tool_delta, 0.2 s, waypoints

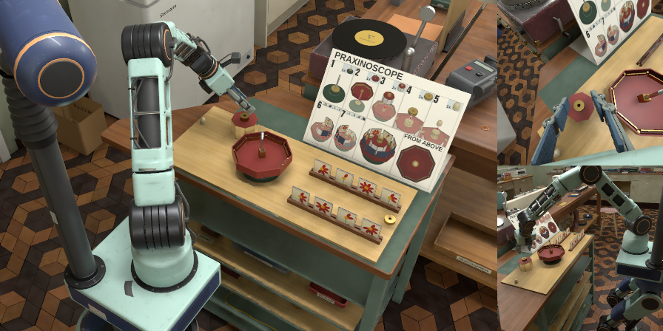R -8 1053 1350, 53 81 24, 42 -1 -91, 51. Base. Camera 1996, 0 70 71, 100 0 0

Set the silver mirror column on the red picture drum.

R484491523498501503501 B500500500
